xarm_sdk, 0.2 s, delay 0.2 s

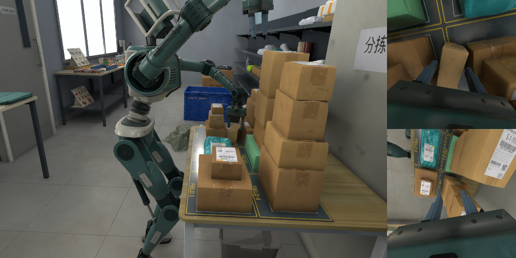R 488 -181 1336, 18 4 -98, 87 46 18, 44. L 478 206 813, 0 0 -100, -92 38 0, 68. Base. Camera 281 -1242 1307, -4 94 -34, 100 5 3
right.set_servo_cartesian([487.6, -180.8, 1336.3, 169.8, 2.6, 117.5])
right.set_gripper_position(340)
left.set_servo_cartesian([478.2, 206.5, 813.3, 179.9, -0.1, -112.4])
left.set_gripper_position(526)
base.move(0.0, 0.0, 0.0)

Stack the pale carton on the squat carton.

left.set_servo_cartesian([478.2, 206.5, 802.9, 180.0, -0.1, -112.3])
base.move(-0.1, 0.0, 0.0)
